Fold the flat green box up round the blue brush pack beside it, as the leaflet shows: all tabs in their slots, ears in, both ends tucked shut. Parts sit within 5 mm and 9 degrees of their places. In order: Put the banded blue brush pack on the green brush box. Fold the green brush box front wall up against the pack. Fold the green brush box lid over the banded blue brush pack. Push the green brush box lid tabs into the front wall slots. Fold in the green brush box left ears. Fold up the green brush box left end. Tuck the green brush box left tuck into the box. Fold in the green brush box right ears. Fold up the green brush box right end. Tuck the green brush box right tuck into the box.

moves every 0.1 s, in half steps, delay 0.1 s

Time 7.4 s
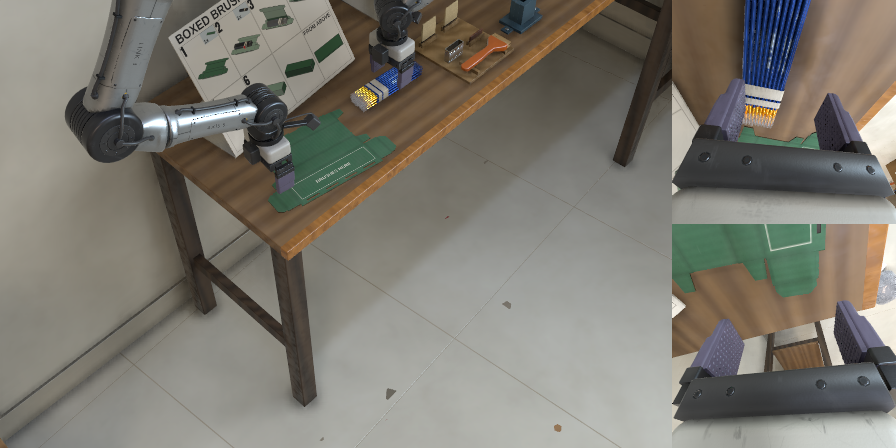C551 R459826546500600500558500419094e399745503 L525833625500600500569500428072e589735633

L487516537500512500500
L489536533500510500500
L496554514
L500550500
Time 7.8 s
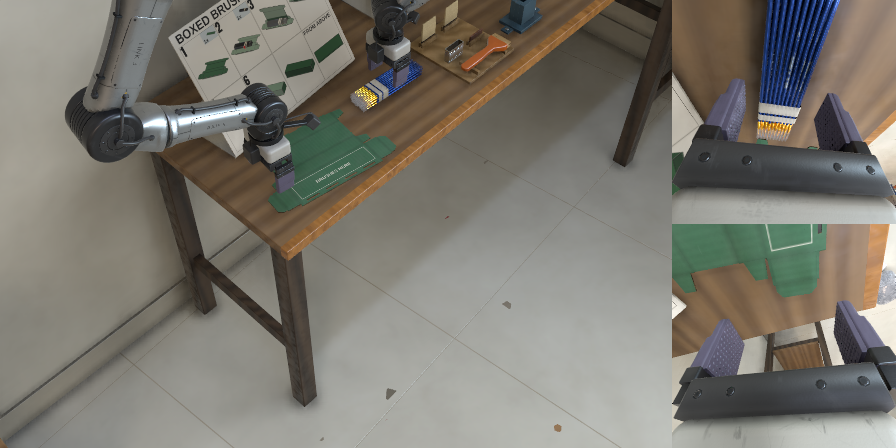C551 R459826546500600500558500419094e399745503 L523840631500600500565500424072e584738633

L499534498502500499470
L500518500
L502510499500500500500
hold
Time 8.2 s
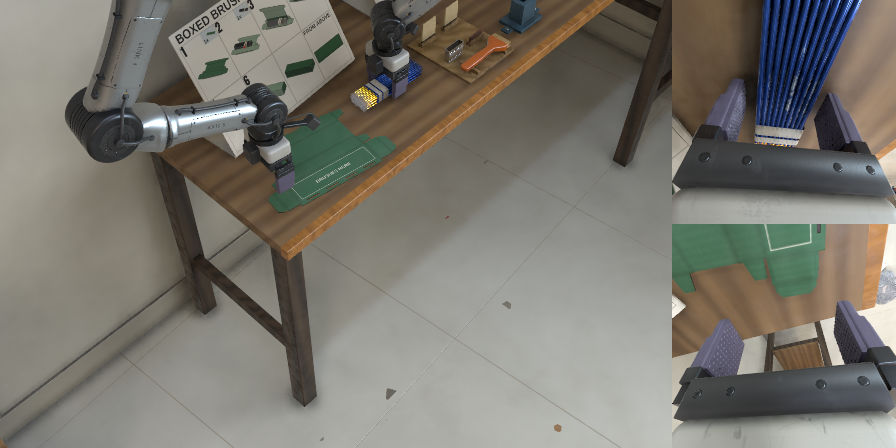C551 R459826546500600500558500419094e399745503 L523845631500600500565500424064e581741632

hold
hold
hold
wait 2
L500478500500500500504
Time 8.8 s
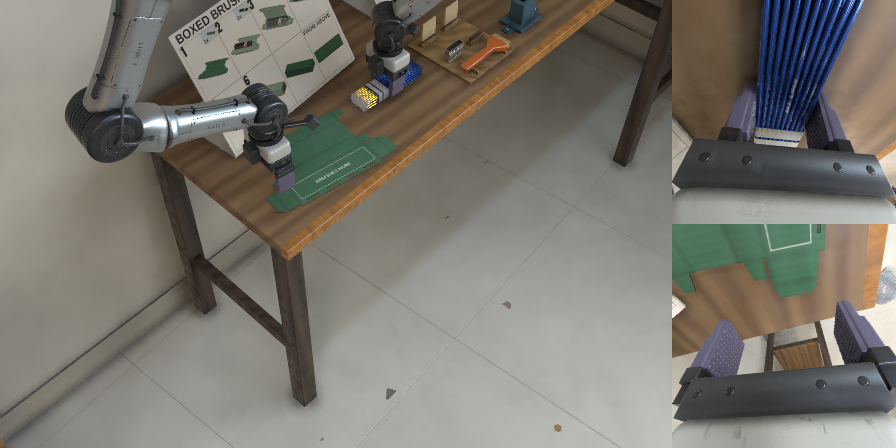C551 R459826546500600500558500419094e399745503 L523845631500600500565500424049e581741632

L499458498
L499454496500494500500
L497464487500486500500
L491474468500468500500
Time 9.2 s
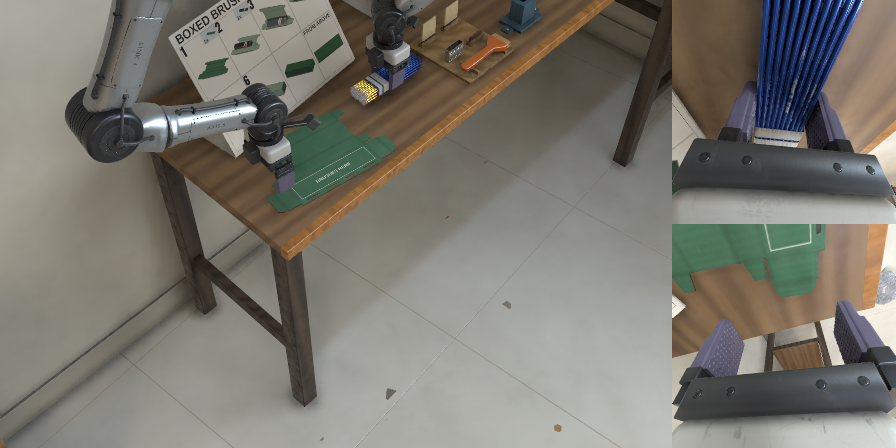C551 R459826546500600500558500419094e399745503 L523838630500600500566500425049e584738633

L487482448500448500500
R500500500 L483488428500426500500
L479490415500412500500
L474490409500402500500
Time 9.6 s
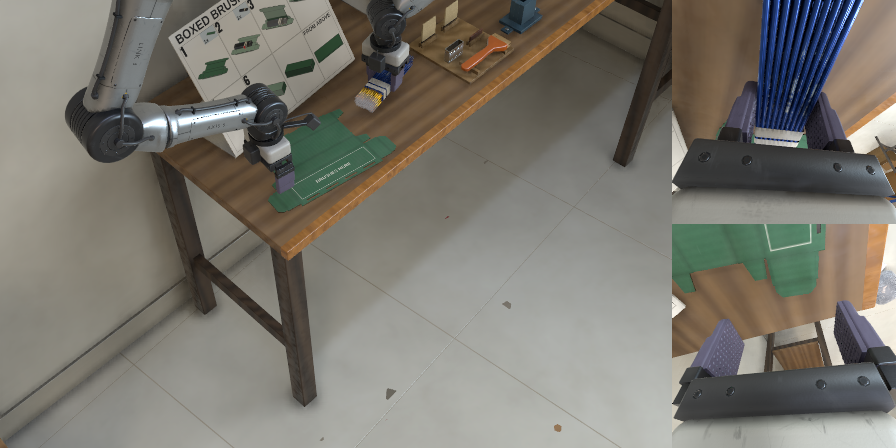C551 R459826546500600500558500419094e399745503 L521834618500600501592500460049e583739635

L470492404499396498500
L467494407499396498500
L465496414498398501500
L464498425498404501500
